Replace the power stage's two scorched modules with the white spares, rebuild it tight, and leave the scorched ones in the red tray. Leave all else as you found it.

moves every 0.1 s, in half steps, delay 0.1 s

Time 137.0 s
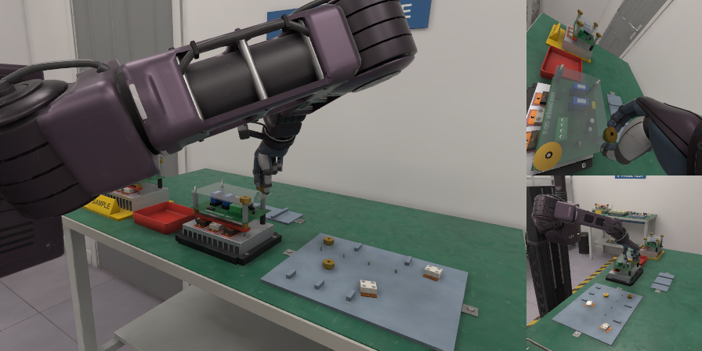C514 R502550425501600500480501598023t512522604i520557605m506557605r491535551l481534545e525488341

R497500501500594500500t500499500m500501500l501499503e501518517
R501498503503604499500r500500502l500499503
R500498504503612499500r500500502
R498496503503620499500e449468579
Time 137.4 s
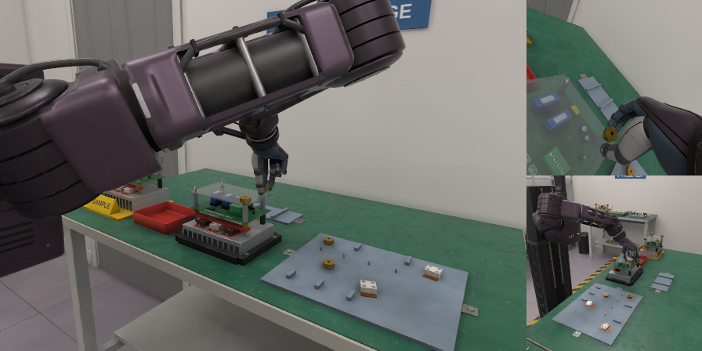C514 R502551424500600499534501594024t512521604i520558605m506558605r491535553l482533548e523486345

R495498501500624500500r500500501l500500501e419440594
R497498501498624499500t500504501i500497501m500496501r500499501e391424598
R498498499498626499500r500499501e387440593
R498496499499610497500t500504500i500496500m500495500e402466575
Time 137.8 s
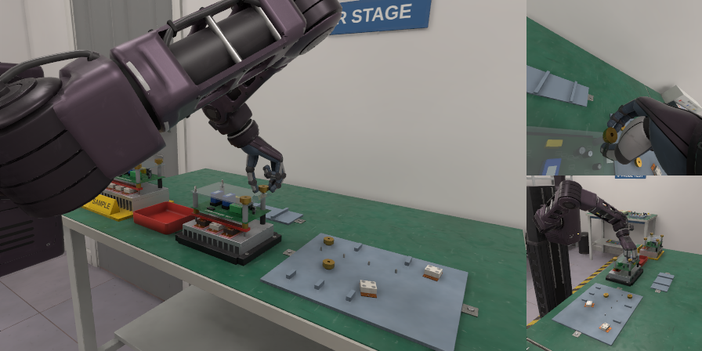C514 R502550425499600500595501531022t512522605i520557605m506556605r491534555l482532550e510477361

R497498501501568498500i500499499m500499499
R499498502500512500500t502508498i499497499m500497499r500500499l501501499
R500500500500448500500t502515495i499494498m499494497r500500497l501501498
R501498498500402500500t502519493i499491497m499491496
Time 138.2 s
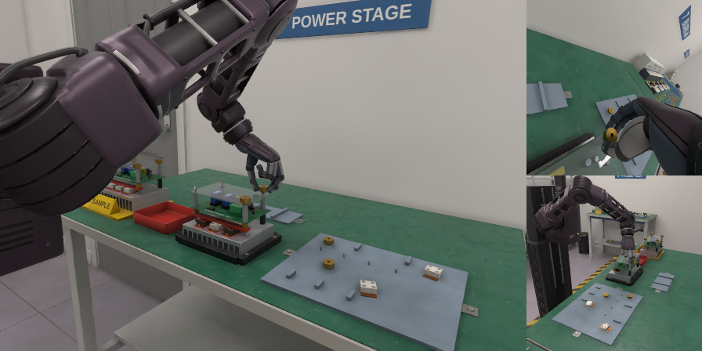C514 R502550425500600500600500497016t512524604i520553605m506554605r491534555l482533549e498473371

R499498497500378500500l500500498e584514417
R498498499500374500500t501519493i499492498m500492497r500500498l500500498e607552405
R500498500500374500500r500500498
R500498500500378500500t500518494r500500498l501501498e581562411
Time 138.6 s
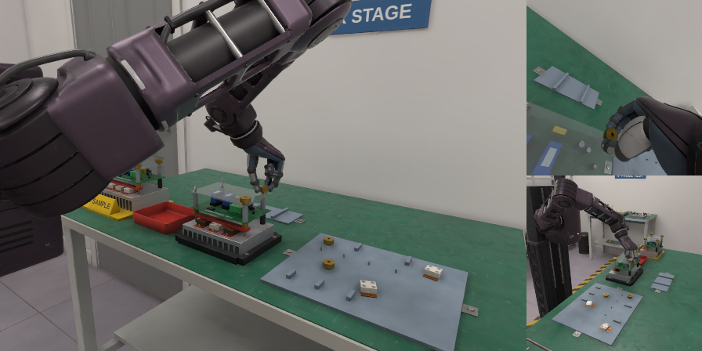C514 R501550425500600500572500569014t514526604i520552605m505553604r491534552l482533547e512475357

R500498500500386500500t499519493r500500498
R501500498500396500500
R500498500502404501500r500501498l500500498
R500498500502408501500
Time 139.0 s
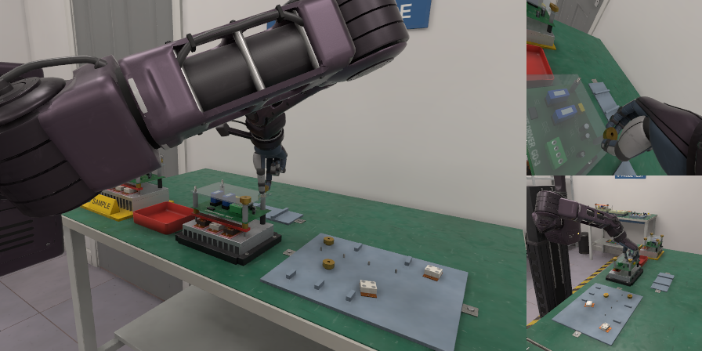C514 R502550425500600499515501599014t514526604i520552605m505553605r492534550l482534545e524485343

R500498500502410501500
R500500500502406501500
R499500502502400501500t499517494i498491497m500490496r500501499l500501499e507566527
R499500502502388501500
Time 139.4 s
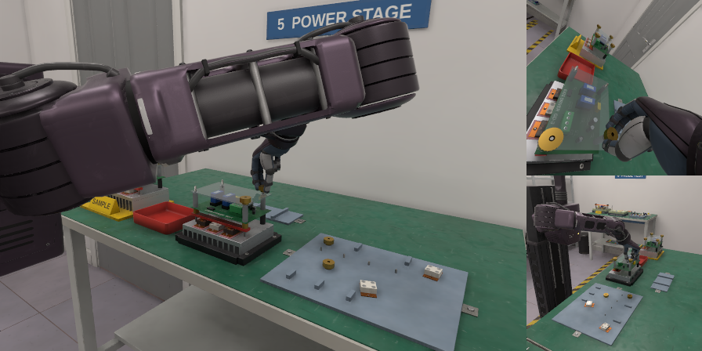C514 R502550425501600499456501590014t512527604i520552605m505554605r492534548l482534543e527495341

R499498502502382501500
R499496502501406503500e475526569
R499494502502448501500
hold
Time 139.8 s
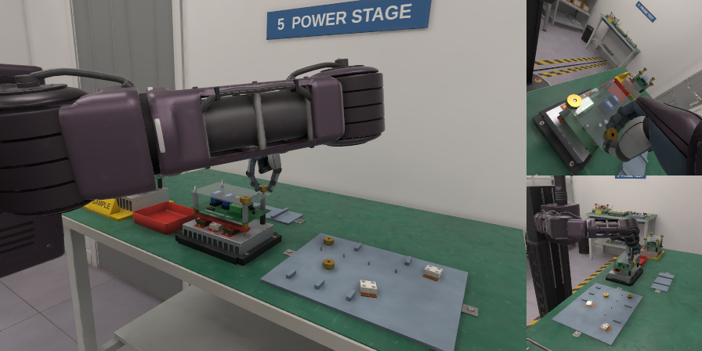C514 R502550425500600500406500534014t511526604i520552605m506554605r492535547l482535543e525504353

hold
hold
R497498501t503517494i499492497r500501499
hold
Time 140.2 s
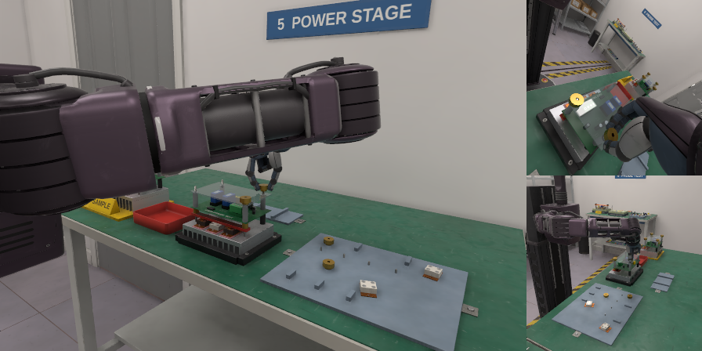C514 R502550425500600500405500531014t510527604i520552605m506554605r492535547l482535543e524504354

hold
R497482501t502516495i498493498m499490496
R497468501t502515495m499491496
R497464501t502514496i498494498
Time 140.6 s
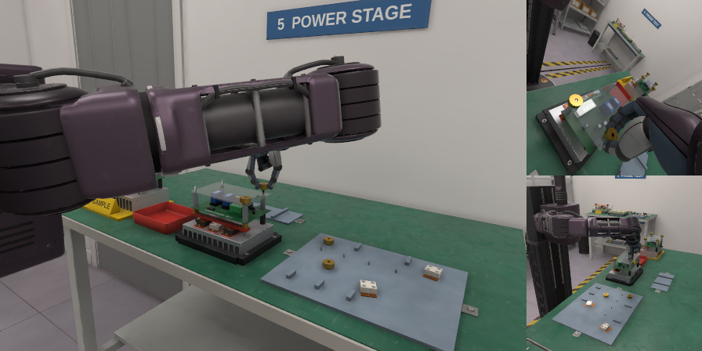C514 R502548425500600501405500531014t511526604i520552605m506554605r492536547l482535542e524503354

R499474497498502499500m499492497
R512486488500508500500t502513496i499494498
R526496476500518500500m500493497
R541510462500530500500
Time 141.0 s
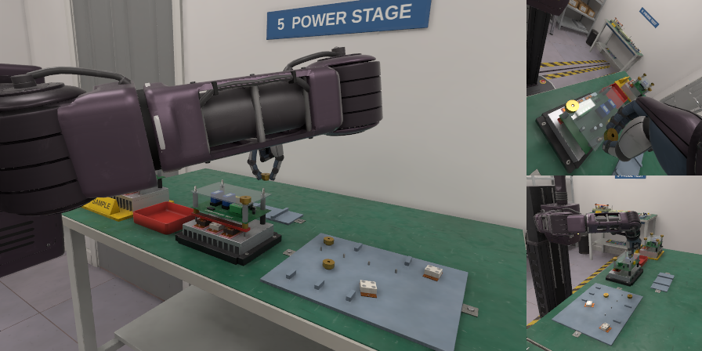C514 R503544424500600500406500535014t511526604i519552605m505553605r492536547l482535542e524501353

R553522454500542500500
R557542450500554500500e529512408
R557560450500564500500e524514408
R553572454500568500500e519520413
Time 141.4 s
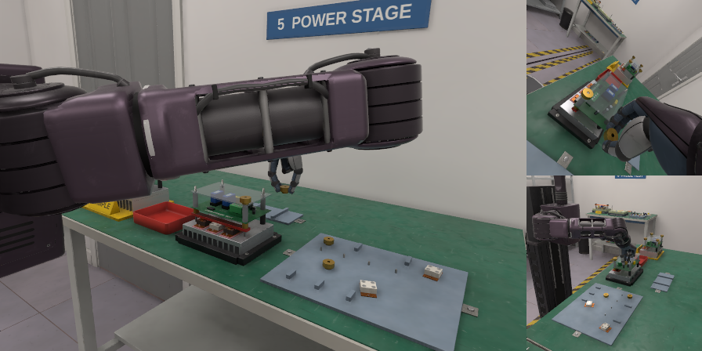C514 R514550415500600500421500561014t512526604i519551605m506553605r492536547l482535542e530503339

R548576459500566500500e513522424
R543574463500560500500e507518437
R535570468500552500500e503514451
R529562475500542500500
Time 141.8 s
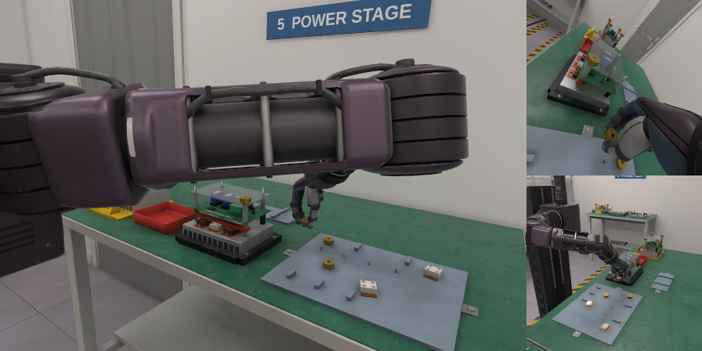C514 R523563408500600500450500587014t512526604i519551605m506553605r492536547l482535542e532506324

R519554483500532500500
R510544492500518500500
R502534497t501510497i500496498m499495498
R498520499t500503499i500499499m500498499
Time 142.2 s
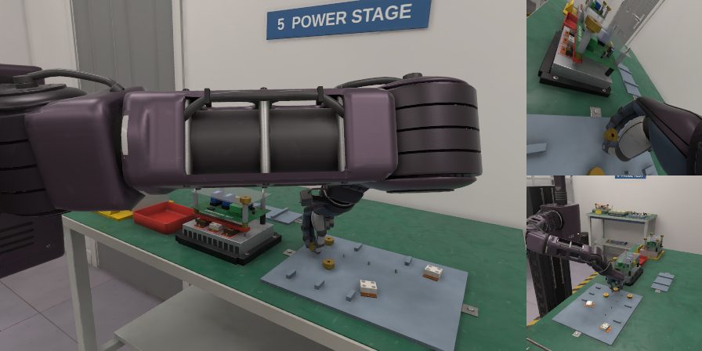C514 R527575404500600500472500596014t512526604i519552605m506553605r492536547l482535542e533509320

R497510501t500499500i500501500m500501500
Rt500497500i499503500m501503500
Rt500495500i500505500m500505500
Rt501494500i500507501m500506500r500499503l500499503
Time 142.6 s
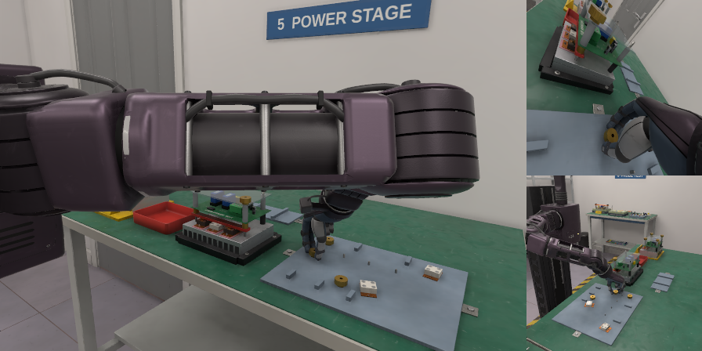C514 R527577404500600500472500596019t511523604i519554605m506556605r492536547l482535542e533511320

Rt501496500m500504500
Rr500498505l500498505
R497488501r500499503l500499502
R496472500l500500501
